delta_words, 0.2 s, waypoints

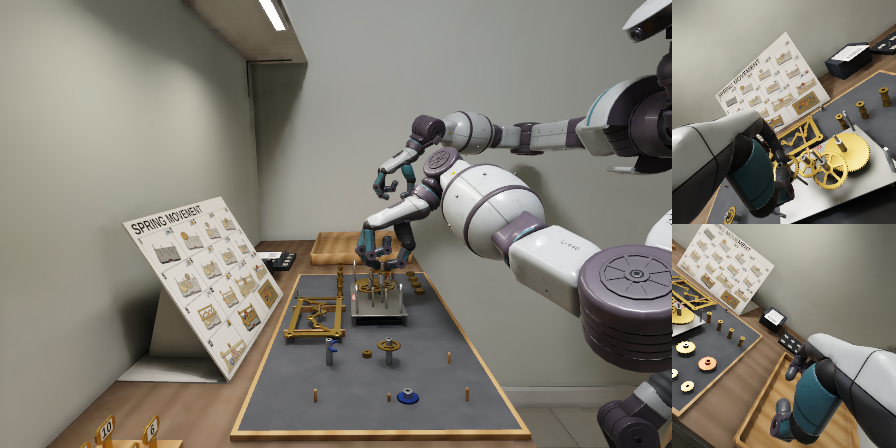R 186 143 1318, 0 100 0, -100 0 -7, 19, tips 24 31 133, 25 86 135, 9 54 93. L 91 244 854, -13 99 -10, 99 14 8, 0, tips 25 -42 133, 29 -68 135, 9 -56 78. Base. Camera 357, 0 16 99, 100 3 0

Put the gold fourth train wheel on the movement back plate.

R right 0 open 1t500500500i500500500m500500500 L down 6 near 1 cw 7 open 1t501492497i501509494m500500500 B500500500
